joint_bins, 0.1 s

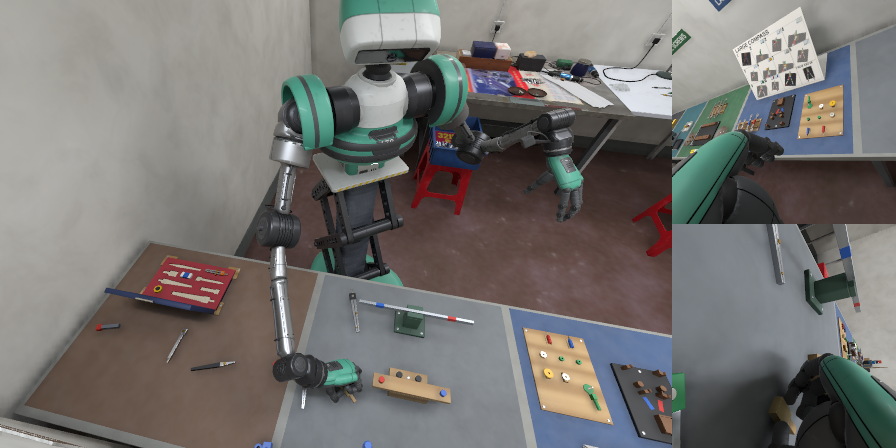R joints 35 27 -14 44 80 -73 -139, 554 -302 783, 51 12 -85, -24 97 -1, 8, tips 18 31 106, 18 64 107, 6 43 74, -10 40 66, -21 39 59. L joints 6 38 23 132 45 -102 11, 397 358 1086, 1 0 -100, -100 0 -1, 96, tips 15 12 123, 21 -106 124, 4 -106 125, -13 -107 122, -28 -104 102. Torso joints 342. Base. Camera 711 -427 1659, -61 28 -74, 40 92 2

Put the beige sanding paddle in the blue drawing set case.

128 128 128 128 128 128 128 19 128 130 129 128 127 128 128 128 128 128 128 128 128 128 128 128 128 128 128 128 128 128 255 128 128 128 128 128 128 128 128 128 128 128 128 128 128 128 128 128 128 128
